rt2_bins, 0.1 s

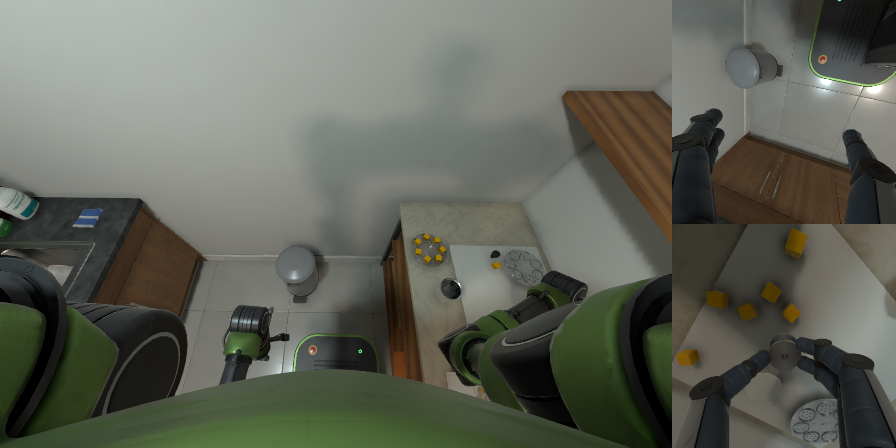R 236 -646 922, 2 2 -100, 72 70 2, 26, tips 0 -22 144, 12 21 146, -12 21 146. L 173 231 923, 28 9 -96, -96 -6 -28, 126, tips 0 75 145, 12 -74 147, -12 -74 147. Base. Camera 97 1 1791, 50 1 -87, 3 -100 0

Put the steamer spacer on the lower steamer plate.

0 145 142 130 127 129 145 232 128 128 128 128 128 128 128 128 128 128 128 128 128 128 128 0 128 128 128 128 128 128 128 128 128 128 128 128
